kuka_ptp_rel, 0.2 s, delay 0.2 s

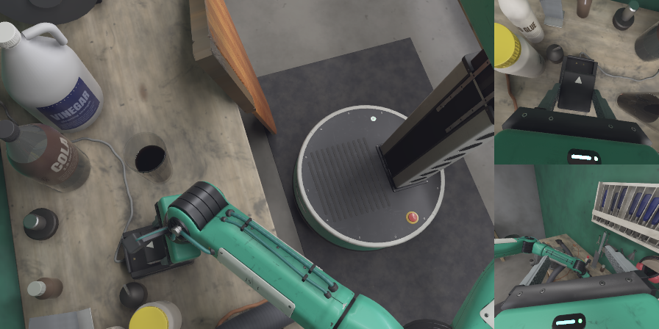R joints 64 30 -32 142 -123 75 22, 452 -25 1566, 57 79 -22, 82 -52 25, 110. L joints 63 30 -84 83 45 -66 -119, 714 154 1069, 44 1 -90, 0 -100 -1, 64. Torso joints 926. Camera 582 278 1900, -7 -26 -96, -96 28 0

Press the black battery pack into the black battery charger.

L: PTP_REL {A1 0.32, A2 -1.67, A3 0.23, A4 -4.01, A5 0.93, A6 1.36, A7 -2.13}
L: GRIP(53.6)
